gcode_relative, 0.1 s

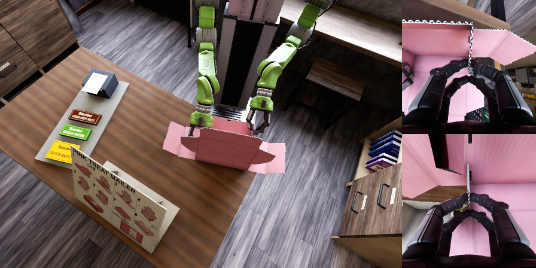R 594 -119 73, 70 1 -71, -1 100 0, 0, tips 18 -6 146, 18 7 146, -18 7 146, -18 -4 146. L 479 109 95, 77 1 -64, -2 100 0, 0, tips 18 7 146, 18 -7 146, -18 -5 146, -18 5 146. Base. Camera 944 -49 880, -45 -7 -89, -22 98 3

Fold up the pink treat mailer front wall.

T2 G91 G1 X6.4 Y-0.4 Z-1.2
